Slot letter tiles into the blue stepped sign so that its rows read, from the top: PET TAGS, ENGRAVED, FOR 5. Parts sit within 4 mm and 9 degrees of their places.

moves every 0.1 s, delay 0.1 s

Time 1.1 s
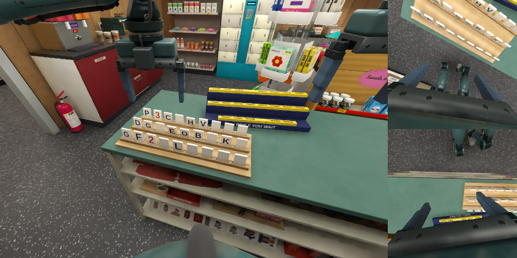C540 R568536314500600500400500503110e609488251 L476548335500600500600500497110e412504297 E502539

hold
B501500503
B503498511
B505496523
B508495535
B510493545
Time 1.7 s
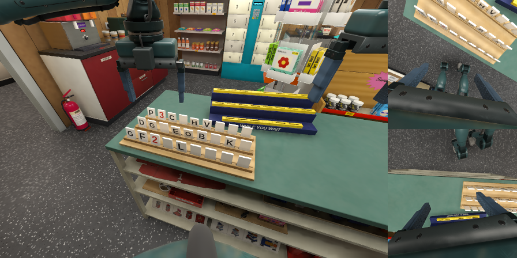C540 R568536314500600500400500503110e609488249 L476548335500600500600500497110e412504298 E502539

B513492555
B515491563
B517490570
B518489576
B519489580
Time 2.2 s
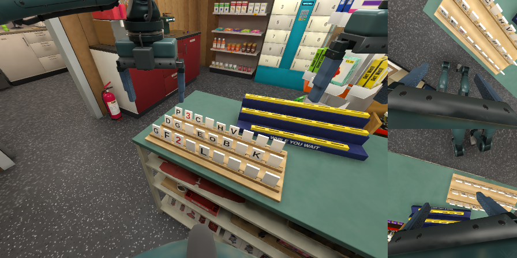C540 R568536314500600500400500503110e609488247 L476548335500600500600500497110e413504299 E502539

B519489582
B520488583
B519488581
B519489579
B518490574
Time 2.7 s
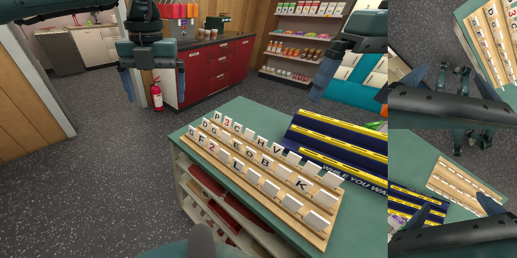C540 R568536314500600500400500503110e609488247 L476548335500600500600500497110e413504299 E502539

B516491567
B514491559
B512492551
B509494541
B507496530
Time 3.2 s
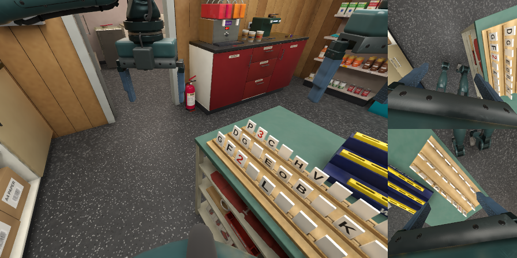C540 R568536314500600500400500503110e609488249 L476548335500600500600500497110e412504298 E502539

B504497519
hold
hold
hold
hold
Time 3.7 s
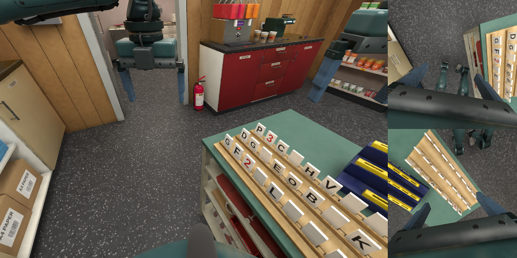C540 R568536314500600500400500503110e609488251 L476548335500600500600500497110e412504297 E502539

hold
hold
E497500
E479501
E449502
E414504
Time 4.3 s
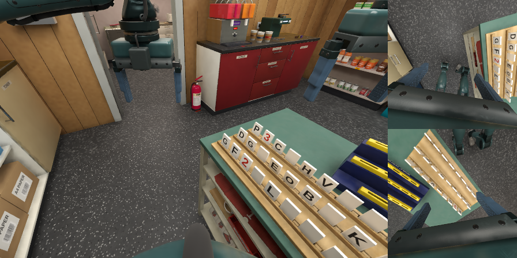C540 R565536316500600500400500499110e608488255 L472548334500600500600500501110e409504294 E500539

E386505
E372506
E377505
E398504
E434503
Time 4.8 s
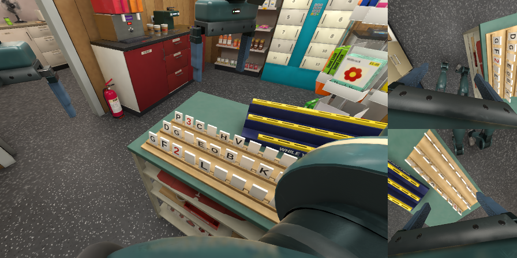C542 R506536338500600500417500445110e576487311 L419547302500600500583500556110e389503234 E467541

hold
hold
hold
hold
hold
hold
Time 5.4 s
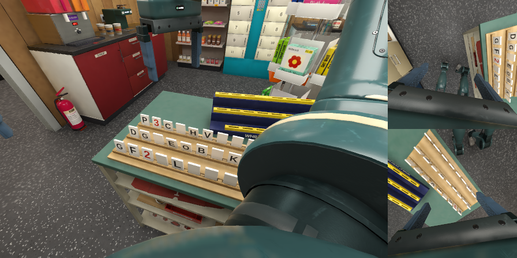C542 R488535338500600500427500431110e562487323 L408547288500600500572500569110e389503216 E457541

hold
R501500501500501500500
R502500502500503500500
R504499505500506501500
R507499509501509502500
R510499512501513503500
R513499514501517503500
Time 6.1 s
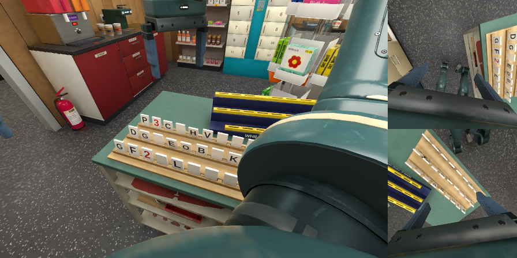C542 R490535341498600501421499439110e563488323 L408547288500600500573500569110e390503216 E457541

R516499516500520503500
R518500518500524504500
R521502520499526505500
R523503521499529505500
R525505522498531506500
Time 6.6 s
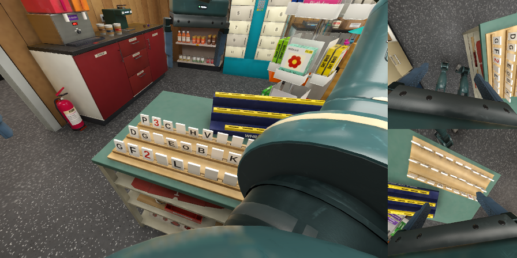C542 R499535350491600502403492476110e572492322 L408547288500600500573500569110e389503216 E457541

R526507522497534506500e524522500
R527510522495536506500
R528513522493538507500
R527516521492539507500
R525519519491539507500
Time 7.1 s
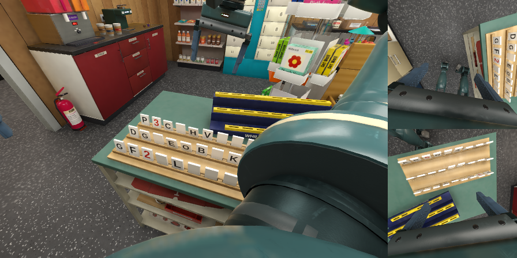C542 R513540362481598502410481539110e584503321 L408547288500600500573500569110e390503216 E457541

R523522517489540506500e518532502
R520525516486541506500e515535504
R516528514484540506500e511535505
R511529512483539505500e508534505
R505530509482539503500e504534507
